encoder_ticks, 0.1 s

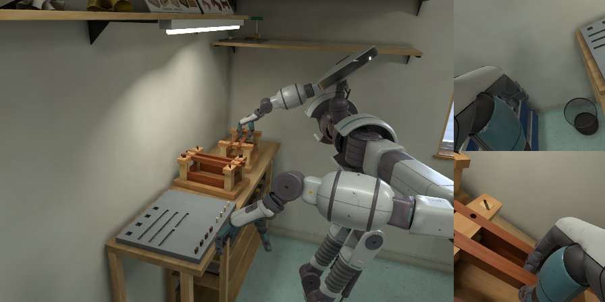R joints 79 117 -87 107 86 -29 14, 387 -781 173, 3 -1 -100, 95 -31 3, 16, tips 21 39 153, 29 75 154, 6 76 154. L joints 105 104 -88 131 72 -58 32, 479 497 266, 0 0 -100, -100 0 0, 119, tips 22 14 152, 30 -130 154, 6 -130 154. Torso joints 528. Base. Camera 563 1358 920, -2 -93 -37, -100 2 2
2948,3379,1056,3268,3026,1722,2212,16,21,39,153,29,75,154,6,76,154,3243,3235,1042,3539,2870,1386,2411,119,22,14,152,30,-130,154,6,-130,154,528,0,0,2048

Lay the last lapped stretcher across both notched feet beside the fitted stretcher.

2951,3375,1051,3258,3056,1722,2189,1,24,61,146,29,60,149,6,68,150,3243,3234,1043,3539,2869,1385,2412,119,22,14,152,30,-130,154,6,-130,154,528,0,0,2048
